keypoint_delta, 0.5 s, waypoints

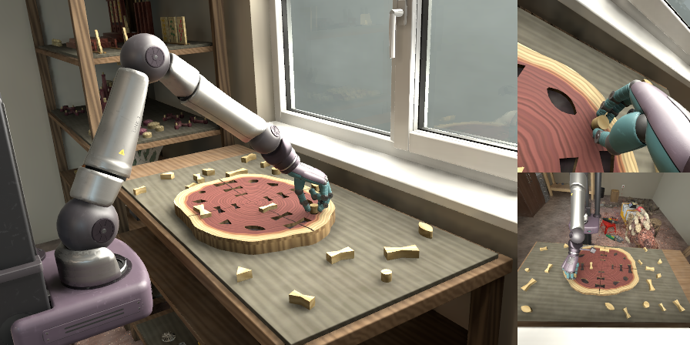R 108 516 1249, 3 100 1, 98 -3 21, 16, tips 15 34 124, 21 66 126, 4 63 126, -10 41 66, -22 39 60. Base. Camera 582, -2 31 95, 100 6 0

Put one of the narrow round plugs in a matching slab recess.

R504507491506498521476500513t500507497i499488496m499495498r500500500l501501499 B500500500
